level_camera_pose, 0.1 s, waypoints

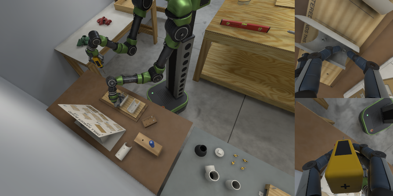R -502 814 852, 1 100 1, 99 -1 11, 35, tips 0 -26 144, 12 26 146, -12 27 146. L -357 1014 565, 2 100 7, -14 7 -99, 52, tips 0 16 146, 12 -16 147, -12 -89 139. Base. Camera 1907, -10 86 51, 99 11 0
R374703463501600501599499511035t500500500i500500500m500500500 L411754391502600507486507401052t500500500i500500500m500500500 B500500500

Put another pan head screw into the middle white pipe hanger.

R383703452501600501599499511021t500532487i500471488m500472489 L411747391502600506487506401052t500499500m500501500
